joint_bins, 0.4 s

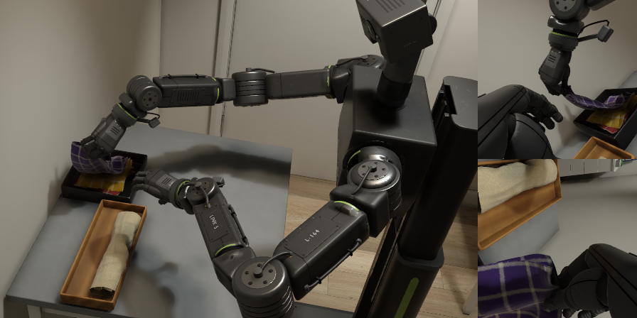R joints 67 9 -56 59 60 -53 -70, 712 4 164, 67 -10 -73, 0 99 -13, 0, tips 12 35 106, 19 44 106, 5 44 108, -11 38 102, -24 40 92. L joints 72 58 -91 123 11 -38 82, 534 102 167, 38 -34 -86, -81 32 -49, 48, tips 12 -9 105, 18 -69 106, 3 -70 106, -11 -70 102, -23 -72 92. Torso joints 698. Base. Camera 286 1093 1111, 5 -78 -63, -98 -15 11

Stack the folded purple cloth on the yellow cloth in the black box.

120 122 127 123 124 139 128 0 128 128 128 128 128 128 128 128 128 128 128 128 128 128 128 128 128 128 128 128 128 128 151 128 128 128 128 128 128 128 128 128 128 128 128 128 128 128 128 128 128 128
